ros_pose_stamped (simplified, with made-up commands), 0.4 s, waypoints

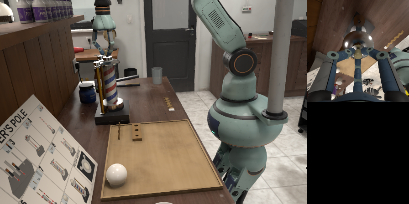R 559 -54 310, 1 0 -100, -100 -7 -1, 18, tips 0 -17 147, 15 8 147, -15 8 147. Base. Camera 454 982 494, -8 -92 -39, -99 10 -3
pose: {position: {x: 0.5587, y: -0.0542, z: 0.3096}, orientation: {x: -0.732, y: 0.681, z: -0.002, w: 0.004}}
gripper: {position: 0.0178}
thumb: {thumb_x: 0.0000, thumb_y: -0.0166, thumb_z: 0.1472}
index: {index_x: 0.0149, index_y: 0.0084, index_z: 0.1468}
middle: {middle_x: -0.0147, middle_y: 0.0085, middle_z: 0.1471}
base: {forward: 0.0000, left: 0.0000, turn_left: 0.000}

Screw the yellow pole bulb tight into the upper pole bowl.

pose: {position: {x: 0.5585, y: -0.0542, z: 0.3101}, orientation: {x: -0.733, y: 0.681, z: -0.002, w: 0.004}}
gripper: {position: 0.0325}
thumb: {thumb_x: 0.0000, thumb_y: -0.0244, thumb_z: 0.1464}
index: {index_x: 0.0203, index_y: 0.0122, index_z: 0.1468}
middle: {middle_x: -0.0213, middle_y: 0.0119, middle_z: 0.1464}
base: {forward: 0.0000, left: 0.0001, turn_left: 0.000}
